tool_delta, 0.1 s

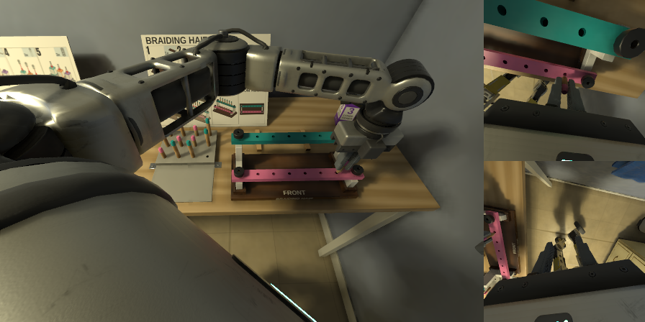R 334 255 32, 0 100 0, 42 0 -91, 42. L 252 365 269, 0 100 0, 100 0 2, 12. Base. Head 37 53. Camera 487, 0 79 61, 100 0 0

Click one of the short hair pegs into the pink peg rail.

R500500500 L502500502500500500488 B500500500
